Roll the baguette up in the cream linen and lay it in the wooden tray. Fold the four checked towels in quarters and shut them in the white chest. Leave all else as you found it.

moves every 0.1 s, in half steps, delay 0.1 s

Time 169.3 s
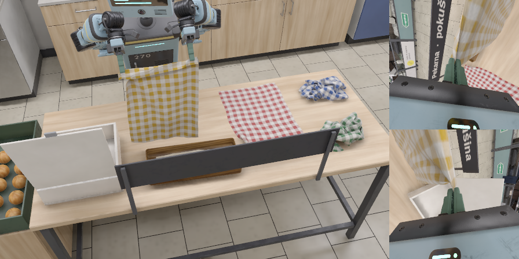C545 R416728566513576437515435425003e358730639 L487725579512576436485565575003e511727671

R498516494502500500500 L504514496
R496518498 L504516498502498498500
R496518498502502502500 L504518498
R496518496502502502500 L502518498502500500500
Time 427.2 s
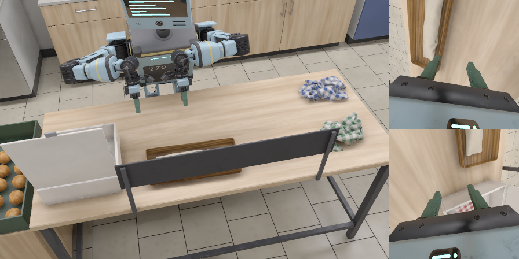C545 R424791579506594466518466408060e345756611 L477791589506594467482534592061e546742638

B494540500
B494540500
B494540500
B494541500
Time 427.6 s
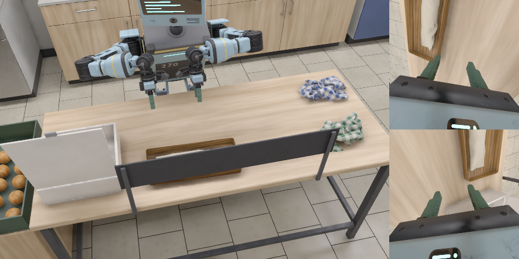C545 R440791585506594466518466408060e362756617 L494791595506594467482534592061e563742644

B493541500
B493541500
B494541500
B494542500
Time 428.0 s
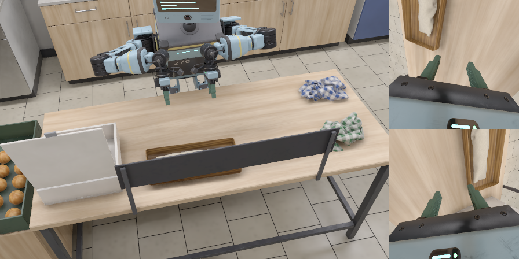C545 R458791591506594466518466408060e379756624 L511791602506594467482534592061e579742650

B494541500
B494541500
B493542500
B493542500
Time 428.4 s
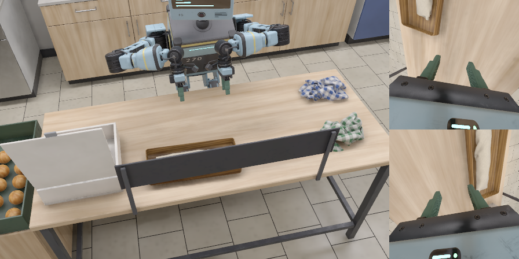C545 R475791597506594466518466408060e396756630 L528791608506594467482534592061e597742656

B494541500
B494541500
B494541500
B494541499
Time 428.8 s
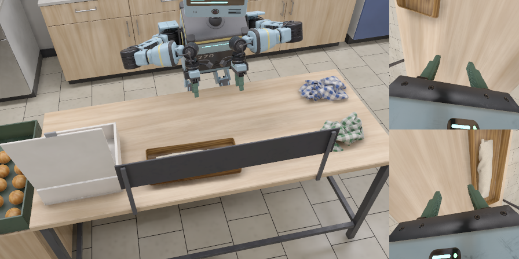C545 R490791603506594466518466408060e413756636 L543791613506594467482534592061e614742663

B493541499
B493541500
B494540501
B494540500
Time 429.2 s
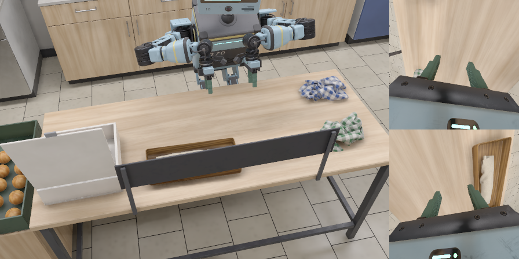C545 R509791610506594466518466408060e430756642 L562791621506594467482534592061e631742669

B494540500
B494539500
B494538500
B494539500
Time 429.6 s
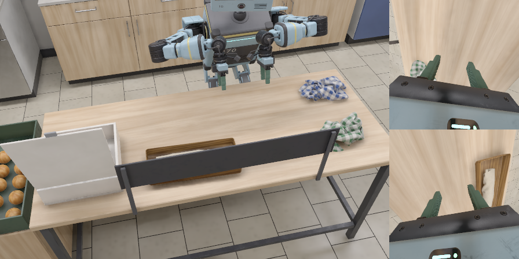C545 R526791616506594466518466408060e447756648 L579791626506594467482534592061e648742675

B494539500
B494537500
B494536500
B495536500
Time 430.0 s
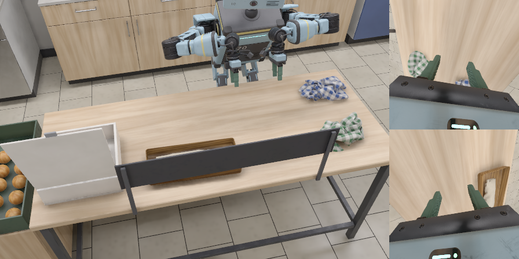C545 R542791622506594466518466408060e463756654 L595791632506594467482534592061e663742681

B495536500
B495536500
B494535500
B494534500
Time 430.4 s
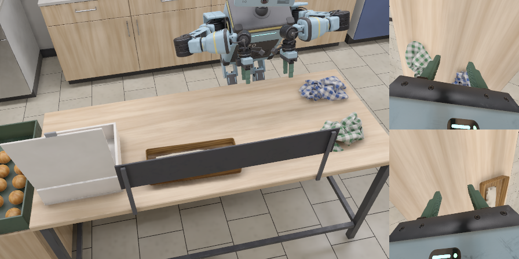C545 R556791627506594466518466408060e478756660 L610791638506594467482534592061e678742686

B495533500
B495532500
B495531500
B495531500
